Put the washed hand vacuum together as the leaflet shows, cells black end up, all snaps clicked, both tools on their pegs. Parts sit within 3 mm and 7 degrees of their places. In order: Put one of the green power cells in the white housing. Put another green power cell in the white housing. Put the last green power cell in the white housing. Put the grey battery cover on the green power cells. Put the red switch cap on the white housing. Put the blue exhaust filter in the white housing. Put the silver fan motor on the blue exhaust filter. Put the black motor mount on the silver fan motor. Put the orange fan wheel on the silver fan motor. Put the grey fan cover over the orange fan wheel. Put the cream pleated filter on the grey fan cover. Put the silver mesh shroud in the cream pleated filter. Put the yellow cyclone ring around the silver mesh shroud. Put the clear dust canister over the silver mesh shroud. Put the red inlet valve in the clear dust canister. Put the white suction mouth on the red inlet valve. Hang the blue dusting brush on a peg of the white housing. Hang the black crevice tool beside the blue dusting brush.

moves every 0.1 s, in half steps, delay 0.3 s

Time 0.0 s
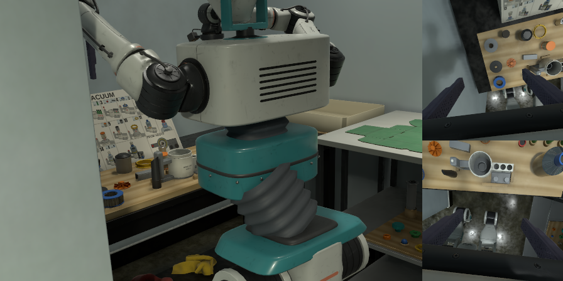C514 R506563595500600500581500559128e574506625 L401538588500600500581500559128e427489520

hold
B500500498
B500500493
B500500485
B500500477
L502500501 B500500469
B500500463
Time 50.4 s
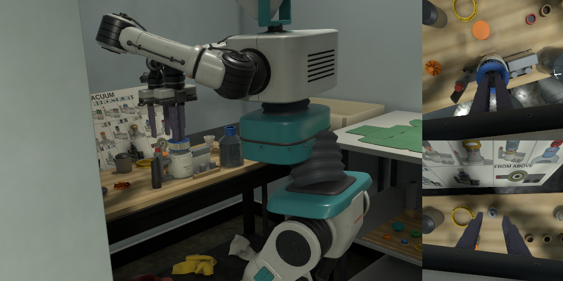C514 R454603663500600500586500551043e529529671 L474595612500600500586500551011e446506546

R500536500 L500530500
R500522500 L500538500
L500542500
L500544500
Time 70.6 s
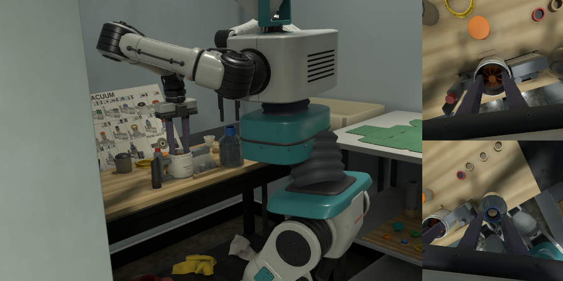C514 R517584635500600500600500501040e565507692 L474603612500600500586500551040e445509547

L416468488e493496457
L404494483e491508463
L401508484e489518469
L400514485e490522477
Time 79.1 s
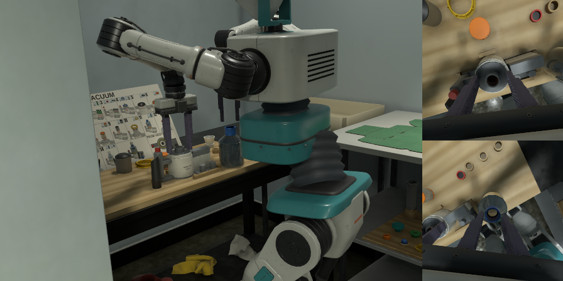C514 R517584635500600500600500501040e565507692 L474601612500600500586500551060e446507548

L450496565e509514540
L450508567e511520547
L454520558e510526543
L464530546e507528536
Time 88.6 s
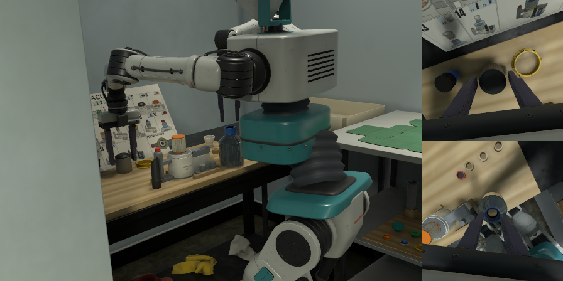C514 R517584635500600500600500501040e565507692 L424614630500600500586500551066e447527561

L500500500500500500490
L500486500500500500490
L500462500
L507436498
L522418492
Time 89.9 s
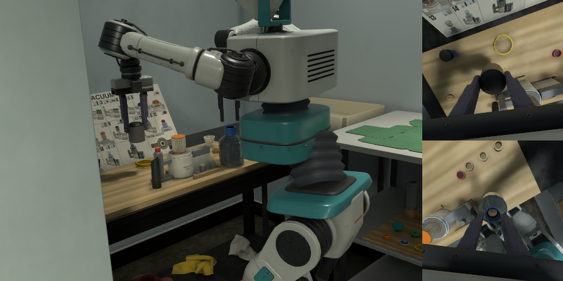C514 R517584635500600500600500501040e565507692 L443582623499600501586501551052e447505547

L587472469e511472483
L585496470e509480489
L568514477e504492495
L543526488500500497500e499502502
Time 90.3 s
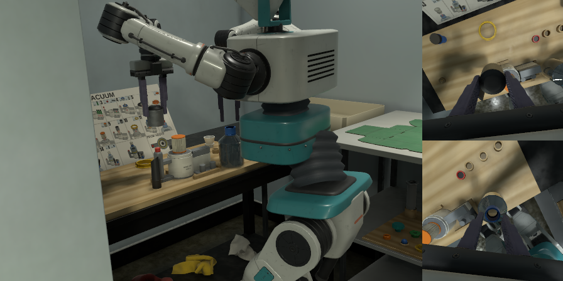C514 R517584635500600500600500501040e565507692 L461570617499600501586501551052e449496542

L521526493
hold
hold
L500500500
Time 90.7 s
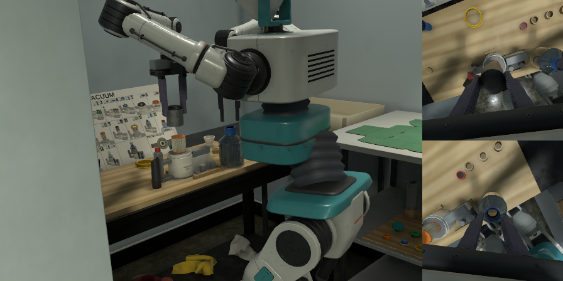C514 R517584635500600500600500501040e565508692 L473573612499600500586501551052e450495542

hold
L500510500
L500524500
L500532500
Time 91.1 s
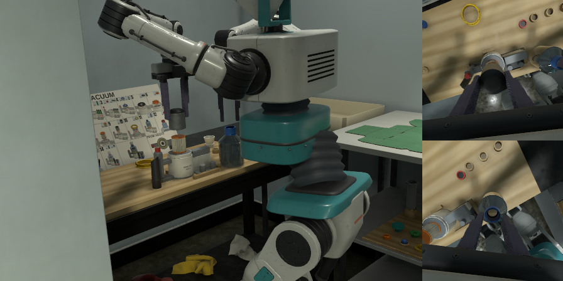C514 R517584635500600500600500501040e565507692 L474575612500600500586500551052e450496542

L500526500
L500520500
L500520500
L500526500
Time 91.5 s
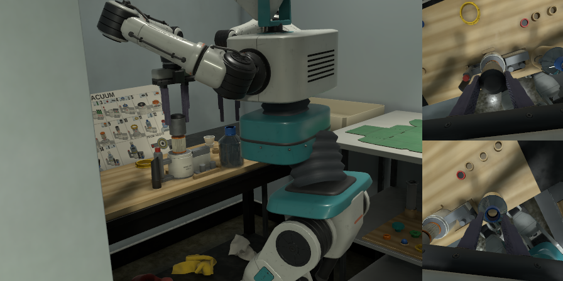C514 R517584635500600500600500501040e565507692 L474580612500600500586500551052e449499543

L500534500
L500540500e497510508
L500540500
L500534500
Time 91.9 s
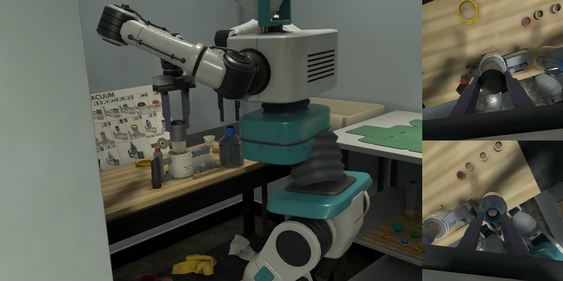C514 R517584635500600500600500501040e565507692 L474586612500600500586500551052e448501544

L500526500
L500514500
hold
hold
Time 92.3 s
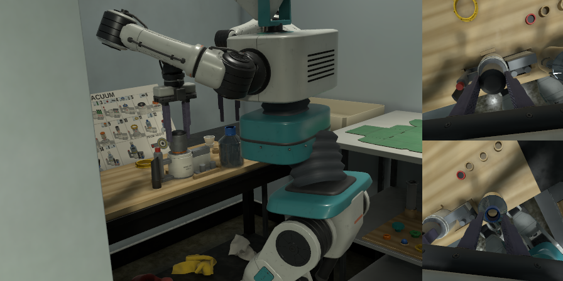C514 R517584635500600500600500501040e565507692 L474594612500600500586500551052e447504546

L500502500500500500534
hold
hold
hold
hold
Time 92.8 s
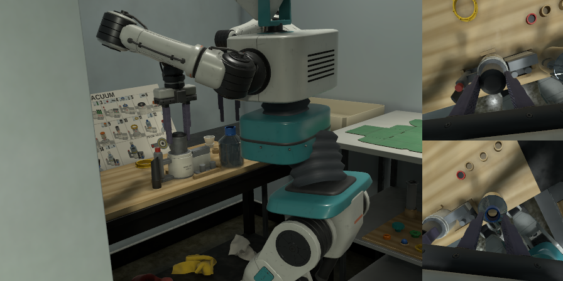C514 R517584634500600500600500501040e565507692 L474594612500600500586500551053e447504546

L500500500
L499486502
L495462503
L482444516
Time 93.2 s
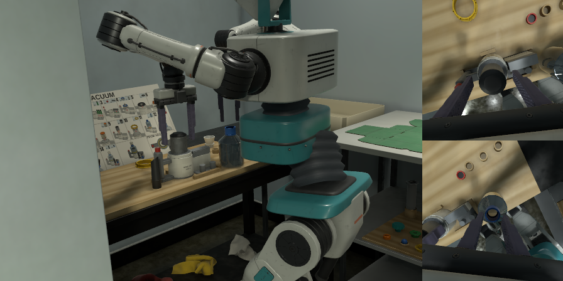C514 R517584635500600500600500501040e565507692 L474594612500600500586500551086e447504546

L464438533
L450464547e509496525
L440514557e504520541
L434552562e501540551
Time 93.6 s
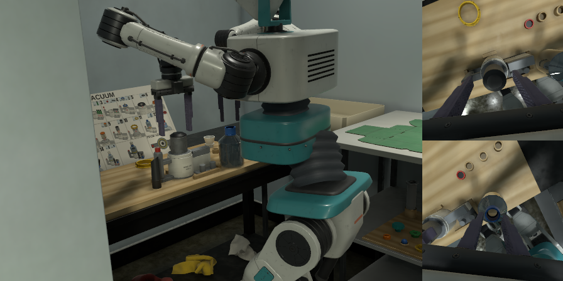C514 R517584634500600500600500501040e565507692 L470583616500600500586500551086e448501545

L434566562e503548555
L434568562e504554556
L435568561e508558557
L438570556e514558557
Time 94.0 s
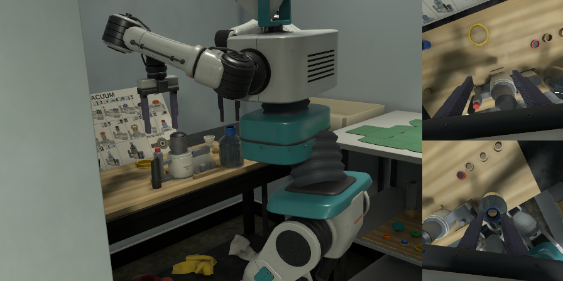C514 R517584635500600500600500501040e565508692 L457591629501600500586500551086e449508556

L446570549
L462562536
L478552521
L490536510
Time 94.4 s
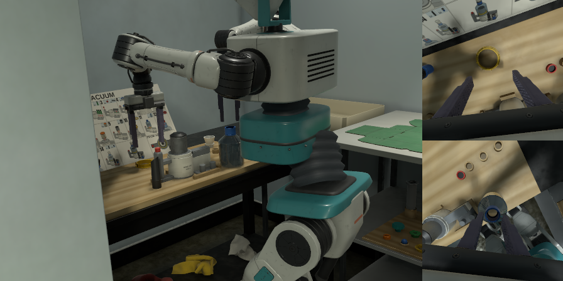C514 R517584635500600500600500501040e565507692 L444605641501600499586500551086e452521569

L496518505
hold
L500500500
hold
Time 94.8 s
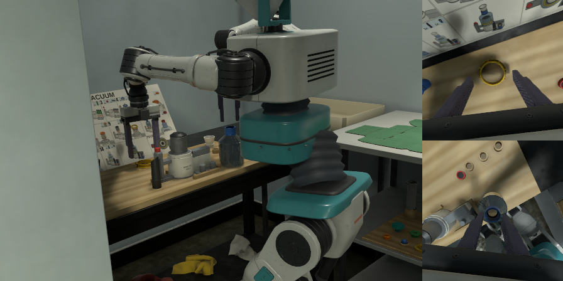C514 R517584635500600500600500501040e565507692 L441613644500600500586500551086e453528572

L500508500
L500526500
L500536500
L500532500
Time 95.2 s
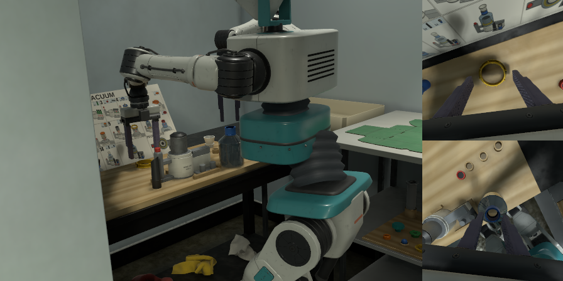C514 R517584635500600500600500501040e565507692 L441614644500600500586500551086e453528572

L500522500
hold
hold
hold
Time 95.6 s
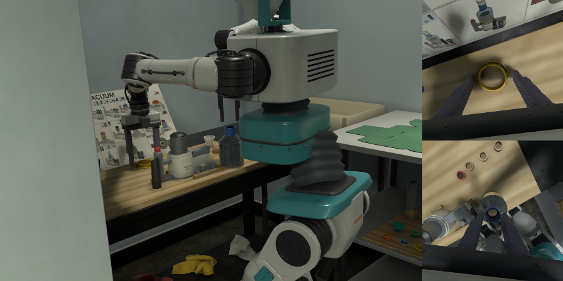C514 R517584635500600500600500501040e565507692 L441620644500600500586500551086e454531573

L500500500500500500460
L500500500500500500460
L500500500500500500460
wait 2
L500500500500500500460
L500500500500500500490
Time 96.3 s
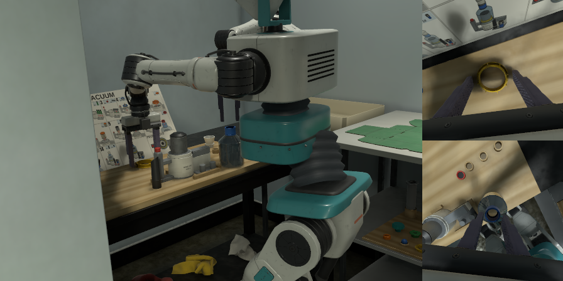C514 R517584635500600500600500501040e565507692 L441621644500600500586500550078e454532573

L500500500500500500490
L500488500500500500490
L502466497e497474495
L510442490500502500500e491458485
L522424479498506499500e486446469
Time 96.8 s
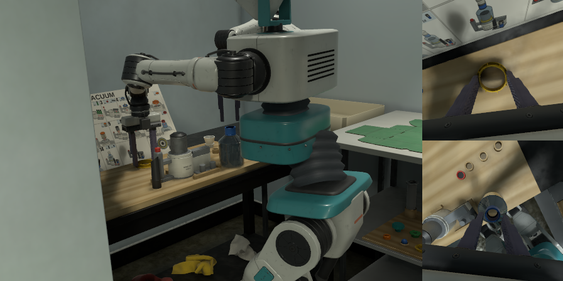C514 R517584635500600500600500501040e565507692 L441621644500600500586500550060e454532573

L533416470498510499500e485440461
L540414462498512499500e487436455
L542414459498512499500e490440454
L544414460498512499500e494444455
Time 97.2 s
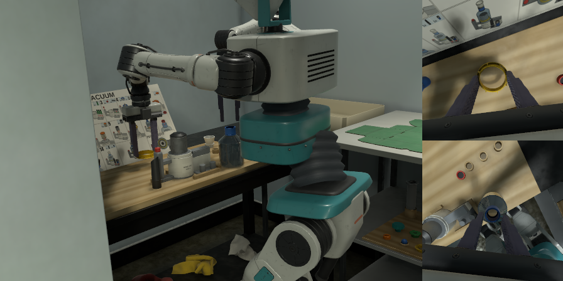C514 R517584635500600500600500501040e565507692 L444607641499600500588500548060e451520567

L545416459498514499500e499448459
L545416459498514499500e502450458
L551432451498514499500e500458457
L563462442498518499500e497470455
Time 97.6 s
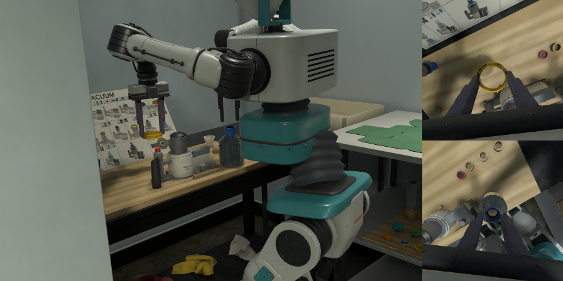C514 R517584635500600500600500501040e565508692 L453588632499600501592500539060e449507556

L566490438497520498500e494482455
L563504442497518498500e494490462
L549516457498514499500
L528528474498508499500
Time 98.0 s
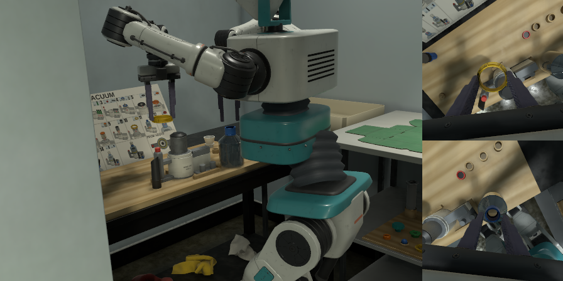C514 R517584635500600500600500501040e565508692 L465576621499600501596501527060e449500546

L513526487500504497500
L505512497
hold
hold
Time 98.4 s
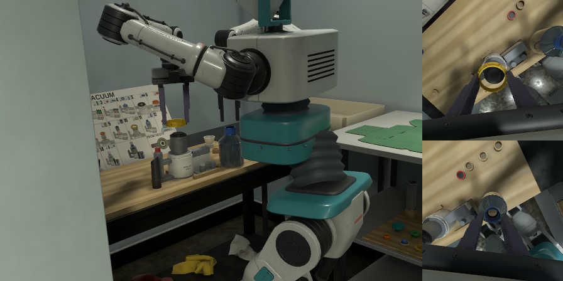C514 R517584635500600500600500501040e565507692 L474581612500600500598500519060e447501543

hold
R500500500500500500514 L500514500
L501526498
L501524498
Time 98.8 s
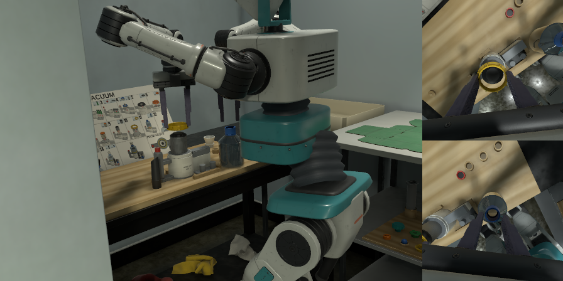C514 R517584635500600500600500501040e565507692 L474581612500600500598500519060e447501543

L500518500
L500522500
L500532500
L500538500e498510509
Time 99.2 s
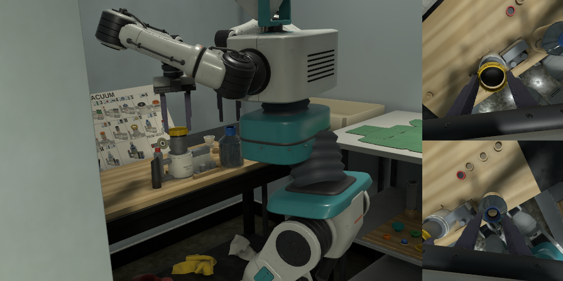C514 R517584635500600500600500501054e565507692 L474586612500600500598500519060e447503544

L500540500
L500540500
R500504500 L500538500
R500516500 L500530500
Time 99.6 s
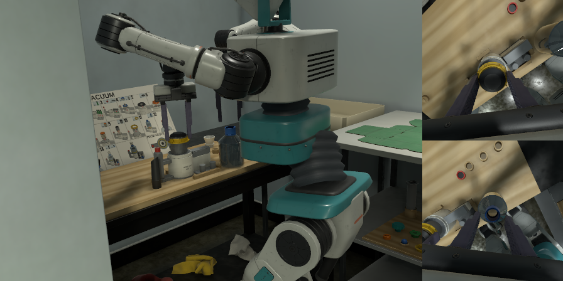C514 R517584635500600500600500501054e565507692 L474594612500600500598500518060e446506545

R500528500 L500520500
R500538500 L499510502
R500540500
R500534500
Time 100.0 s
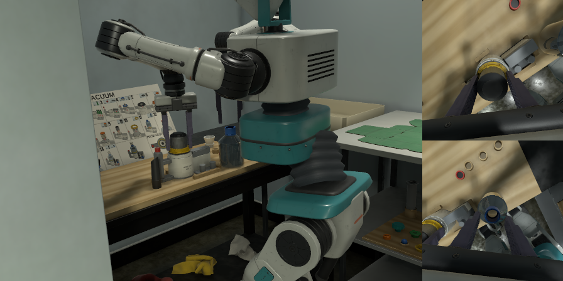C514 R517587635500600500600500501054e564509692 L474601612500600500598500518060e445509547

R500524500
R500512500
hold
hold
